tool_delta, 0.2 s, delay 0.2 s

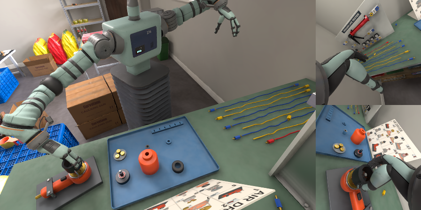R -366 484 299, 0 100 0, 92 0 -39, 51, tips 13 8 104, 20 72 105, 5 72 105. L 309 247 812, 0 100 0, -68 0 74, 81, tips 13 10 103, 18 -89 104, 3 -90 105. Base. Camera 609, -6 64 77, 100 10 0

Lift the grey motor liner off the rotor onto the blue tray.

R501499485500500500485t501519497i499490499m500490498 L500500500 B500500500
